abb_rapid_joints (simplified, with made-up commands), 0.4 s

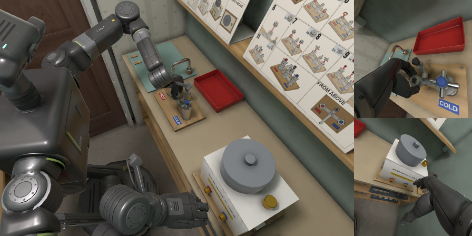R joints 88 82 -60 138 -103 86 -125, 362 -294 237, 0 0 -100, 100 0 0, 96, tips 15 -12 123, 21 106 124, 4 106 125, -13 107 122, -28 104 102. L joints 104 42 -110 120 64 -101 134, 440 230 104, 0 0 -100, -55 -84 0, 29, tips 14 -24 125, 24 -68 125, 7 -69 125, -10 -43 56, -22 -42 51. Torso joints 261. Base. Camera 347 -406 834, 8 56 -82, 99 -17 -2
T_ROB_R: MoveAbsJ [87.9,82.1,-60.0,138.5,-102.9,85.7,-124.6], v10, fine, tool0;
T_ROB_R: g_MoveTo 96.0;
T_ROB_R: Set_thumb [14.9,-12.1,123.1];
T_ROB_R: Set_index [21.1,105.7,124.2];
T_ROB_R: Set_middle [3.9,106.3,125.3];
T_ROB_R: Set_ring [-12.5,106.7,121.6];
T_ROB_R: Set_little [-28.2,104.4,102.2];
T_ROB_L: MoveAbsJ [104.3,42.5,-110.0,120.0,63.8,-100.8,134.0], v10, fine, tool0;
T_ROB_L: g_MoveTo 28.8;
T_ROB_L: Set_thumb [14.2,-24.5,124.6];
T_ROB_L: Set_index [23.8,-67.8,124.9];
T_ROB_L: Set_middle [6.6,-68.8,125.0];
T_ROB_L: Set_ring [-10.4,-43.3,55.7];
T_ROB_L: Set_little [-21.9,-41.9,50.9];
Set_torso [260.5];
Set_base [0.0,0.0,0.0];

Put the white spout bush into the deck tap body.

T_ROB_R: Set_thumb [14.9,-12.0,123.1];
T_ROB_L: MoveAbsJ [104.1,42.1,-109.9,120.0,63.8,-101.1,134.4], v10, fine, tool0;
T_ROB_L: g_MoveTo 14.0;
T_ROB_L: Set_thumb [16.2,-37.5,121.6];
T_ROB_L: Set_index [22.6,-63.3,124.0];
T_ROB_L: Set_middle [6.3,-60.8,122.3];
T_ROB_L: Set_ring [-10.6,-43.6,55.4];
T_ROB_L: Set_little [-21.5,-41.9,50.9];
